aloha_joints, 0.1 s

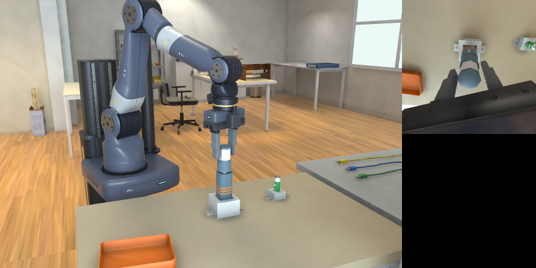R joints -18 26 85 0 70 11, 474 130 177, 0 -1 -100, -11 99 -1, 47. Torso joints 502. Camera 1214 -432 480, -81 53 -26, 55 83 -1
[-0.306, 0.448, 1.484, -0.006, 1.213, 0.198, 0.42, 0.502]

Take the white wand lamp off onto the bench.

[-0.304, 0.446, 1.487, -0.003, 1.210, 0.192, 0.42, 0.502]
